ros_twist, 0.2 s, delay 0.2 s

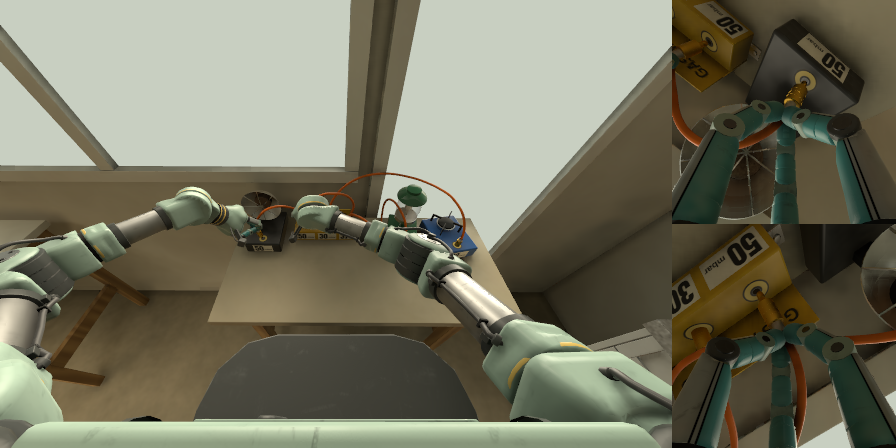R 667 114 945, 66 23 -71, 57 46 68, 2, tips 0 -7 145, 10 2 148, -9 2 148. L 603 277 948, 44 -30 -85, -75 39 -53, 1, tips 0 6 145, 9 -3 147, -10 -3 147. Base. Head 0 48. Camera 106 3 1524, 67 0 -75, 0 -100 0

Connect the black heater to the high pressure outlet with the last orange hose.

right_twist: {linear: {x: 0.012, y: -0.007, z: -0.021}, angular: {x: 0.00, y: 0.00, z: 0.00}}
right_gripper: {position: 0.000}
right_thumb: {thumb_x: 0.000, thumb_y: -0.005, thumb_z: 0.005}
right_index: {index_x: 0.012, index_y: 0.012, index_z: 0.012}
right_middle: {middle_x: -0.015, middle_y: 0.012, middle_z: 0.012}
left_twist: {linear: {x: 0.008, y: -0.001, z: -0.020}, angular: {x: 0.02, y: 0.07, z: 0.00}}
left_gripper: {position: 0.008}
left_thumb: {thumb_x: 0.000, thumb_y: 0.000, thumb_z: 0.000}
left_index: {index_x: 0.000, index_y: 0.000, index_z: 0.000}
left_middle: {middle_x: 0.000, middle_y: 0.000, middle_z: 0.000}
cmd_vel: {linear: {x: 0.000, y: 0.000}, angular: {z: 0.00}}
head: {pan: 0.00, tilt: 0.00}
